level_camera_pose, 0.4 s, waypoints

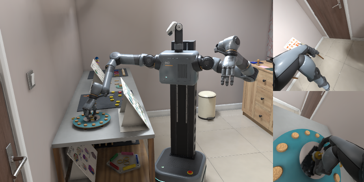R -365 701 1632, -1 100 1, -54 1 -84, 18, tips 16 22 107, 26 70 109, 6 43 68, -13 41 61. L 482 386 1338, 0 100 0, 39 0 92, 96, tips 17 13 122, 29 -106 123, 6 -107 125, -18 -107 121. Base. Camera 736, -2 30 95, 100 5 0
R409675658499600501446501416018t500500500i500500500m500500500r500500500 L621596585500600500539500592096t500500500i500500500m500500500r500500500 B500500500

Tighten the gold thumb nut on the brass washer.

R409675658499600501485500401017t501500500i500501500m500500507r500499506 L621597584
